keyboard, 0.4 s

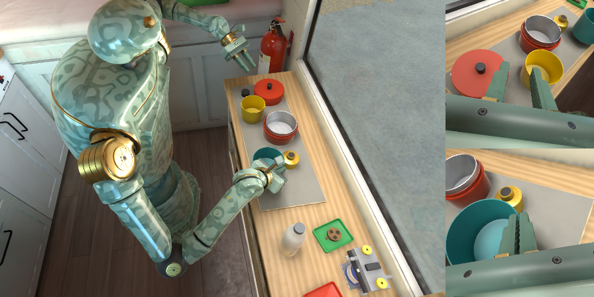R 174 784 460, 60 57 56, 69 -1 -73, 3. L 90 716 913, 61 53 -59, -70 0 -72, 30. Base. Camera 901, -2 82 57, 100 3 0

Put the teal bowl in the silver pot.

R> d21 r50 w53 q5 x3
